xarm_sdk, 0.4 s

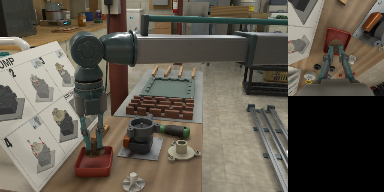R 923 494 72, 0 0 -100, -86 -50 0, 14. Base. Camera 678 1035 407, 20 -92 -35, -98 -21 0
arm.set_servo_cartesian([923.1, 493.7, 71.7, 180.0, 0.0, -59.8])
arm.set_gripper_position(127)
base.move(0.0, 0.0, 0.0)

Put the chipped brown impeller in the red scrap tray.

arm.set_servo_cartesian([923.0, 493.6, 40.6, 179.9, 0.0, -59.7])
arm.set_gripper_position(0)
base.move(0.0, -0.2, 0.0)
